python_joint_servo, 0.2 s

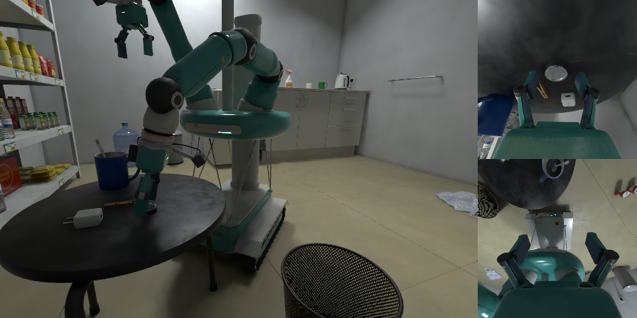R joints -23 26 91 -19 72 31, 476 -94 841, 0 0 -100, 0 -100 0, 96. L joints 2 80 48 -11 45 127, 674 122 494, 13 -21 -97, 85 53 0, 66. Torso joints 322. Camera 989 493 709, -88 -41 -25, -42 91 1
right.servo_j([-0.403, 0.462, 1.585, -0.338, 1.254, 0.534])
right.gripper.move(0.096)
left.servo_j([0.026, 1.395, 0.830, -0.192, 0.794, 2.210])
left.gripper.move(0.066)
torso.move(0.322)

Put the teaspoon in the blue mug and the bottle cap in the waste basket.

left.servo_j([0.030, 1.411, 0.819, -0.192, 0.786, 2.207])
